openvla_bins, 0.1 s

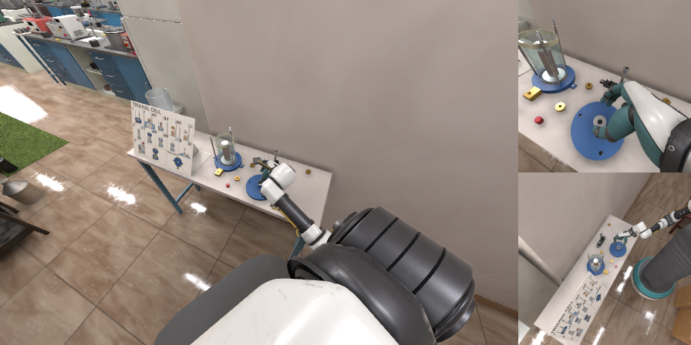R 12 17 795, -46 46 76, 29 -73 61, 50, tips 15 14 125, 24 79 126, 7 79 125, -10 40 66, -22 39 59. Base. Head -35 50. Camera 714, 0 -64 -77

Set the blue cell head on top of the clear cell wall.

128 130 130 128 128 128 133 128 128 128 128 128 128 128 128 128 128 128 128 128 128 128 128 128 128 128 128
